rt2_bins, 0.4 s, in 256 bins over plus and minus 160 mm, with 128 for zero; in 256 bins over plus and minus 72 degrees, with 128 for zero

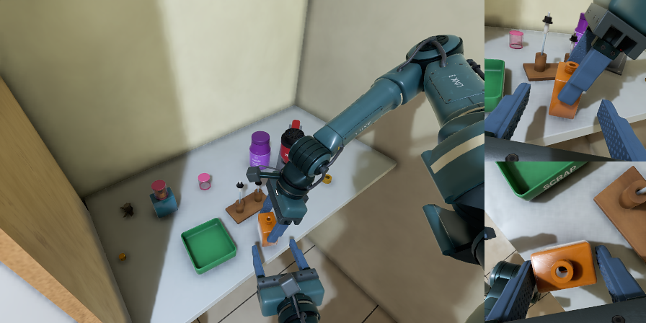R 304 -353 50, 31 11 -95, 32 -95 -1, 63. L 287 -285 59, 33 -93 -17, -95 -33 -2, 72. Base. Camera 303 14 573, 12 -73 -67, -99 -15 -1

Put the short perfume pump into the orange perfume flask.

0 128 128 129 128 128 128 82 128 128 128 128 128 128 88 128 128 128
